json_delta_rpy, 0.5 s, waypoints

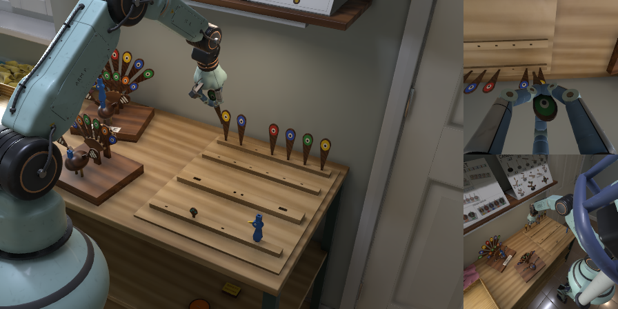R 664 -36 213, 32 4 -95, 48 85 20, 0, tips 0 -6 145, 6 3 145, -10 6 146. Base. Camera -496 -694 919, 74 38 -56, 47 -88 3

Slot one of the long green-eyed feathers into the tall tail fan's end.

{"arm": {"position": {"x": -52.3, "y": 112.7, "z": 17.6}, "rotation": {"roll": -13.6, "pitch": 3.5, "yaw": -3.1}, "grip": 0.07, "thumb": {"thumb_x": 0.0, "thumb_y": 15.8, "thumb_z": -9.8}, "index": {"index_x": -19.9, "index_y": -10.8, "index_z": -15.8}, "middle": {"middle_x": 20.8, "middle_y": -12.8, "middle_z": -14.9}}, "base": {"forward": -0.1, "left": 0.0, "turn_left": 0.0}}
